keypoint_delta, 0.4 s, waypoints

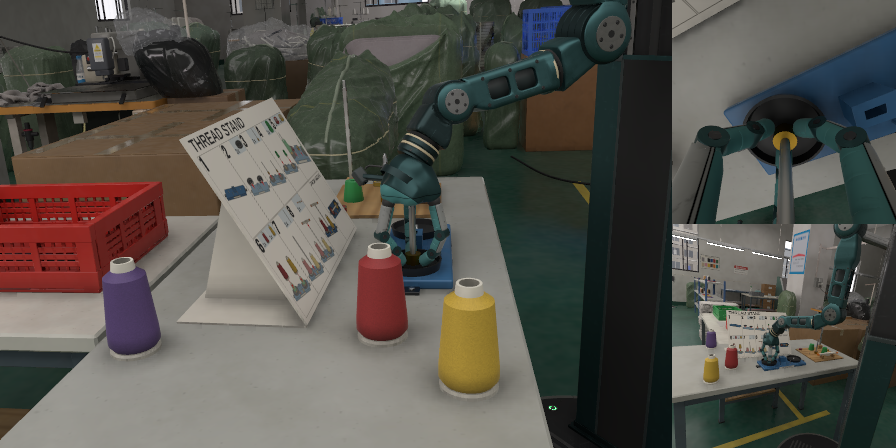R 100 368 980, 0 100 0, 90 0 44, 25, tips 0 -20 152, 17 10 152, -19 11 152. Base. Camera 1145, -2 30 95, 100 6 0

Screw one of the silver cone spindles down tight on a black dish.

R500499500500500495504500506t500500500i500501499m501500499
